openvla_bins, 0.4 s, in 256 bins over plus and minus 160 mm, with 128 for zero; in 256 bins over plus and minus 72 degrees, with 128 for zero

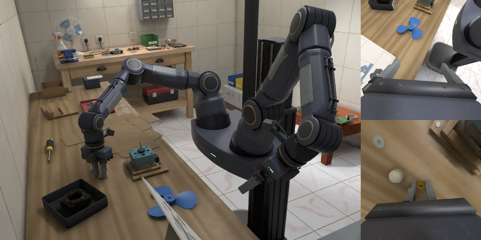R -306 212 1174, 5 92 38, 92 11 -39, 23. L 202 156 811, -42 55 72, 71 -30 64, 110. Base. Camera 640, -5 -92 -38

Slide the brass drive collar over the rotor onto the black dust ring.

135 84 113 128 128 128 38 128 128 128 128 128 128 255 128 128 128
